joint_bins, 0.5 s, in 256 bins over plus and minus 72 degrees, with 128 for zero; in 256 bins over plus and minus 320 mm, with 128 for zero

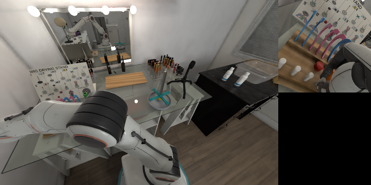R joints -62 26 90 -68 71 70, 481 492 55, 8 -10 -99, 99 -10 9, 0, tips 22 52 176, 23 81 178, 9 62 93, -14 58 83, -30 58 75. Torso joints 317. Base. Camera 18 130 632, 68 -25 -69, -34 -94 0

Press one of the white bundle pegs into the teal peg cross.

128 128 128 128 127 129 0 128 127 128 128 128 128 128 128 128 128 129 128 128 128 128 128 128 128 128
